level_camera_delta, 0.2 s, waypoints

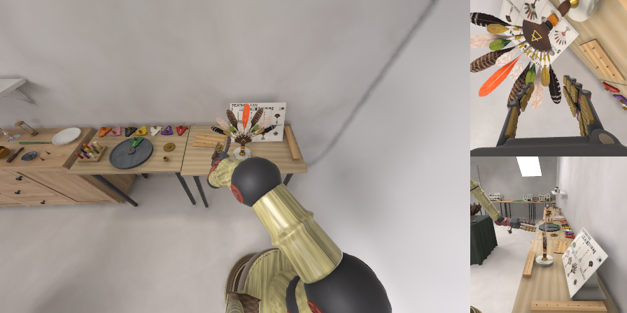R -61 685 639, 10 14 99, -68 73 -3, 68. Base. Camera 938, 0 79 62, 100 0 0

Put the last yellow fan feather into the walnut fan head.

R501500500499501500513 B500500500
